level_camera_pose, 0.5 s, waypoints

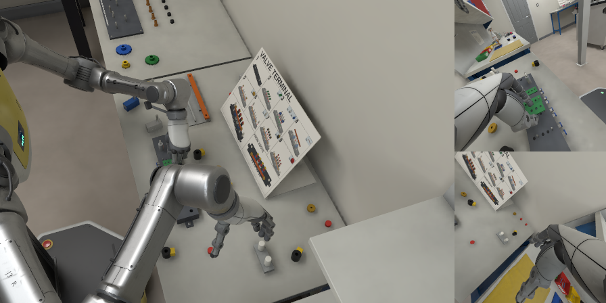R 39 852 398, -8 95 -30, 83 23 50, 104, tips 9 -10 133, 25 112 135, 6 113 135, -11 113 131. L -157 1150 814, -19 98 -11, -34 3 94, 10, tips 16 -32 134, 16 -68 135, 7 -48 68, -11 -46 61. Base. Camera 1221, 2 80 60, 100 -2 0
R510713350492595470583523550104t500500500i500500500m500500500r500500500 L461787453481598489466503594010t500500500i500500500m500500500r500500500 B500500500

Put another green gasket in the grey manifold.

L460792452481598489466504594000t500497499i500503499m500501504r500501503
